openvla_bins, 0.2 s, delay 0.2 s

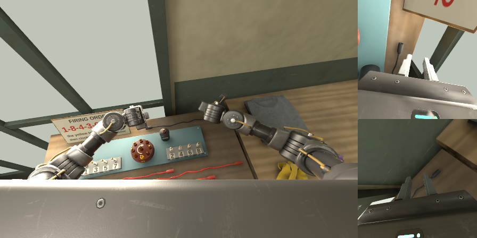R 162 -63 820, 8 -19 98, 91 41 0, 30. L -198 -4 821, -8 2 100, -27 -96 0, 31. Base. Head 0 60. Camera 818, 0 -50 -87

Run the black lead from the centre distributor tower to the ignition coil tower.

134 131 138 118 142 153 71 131 132 135 111 123 131 72 128 128 128 128 128
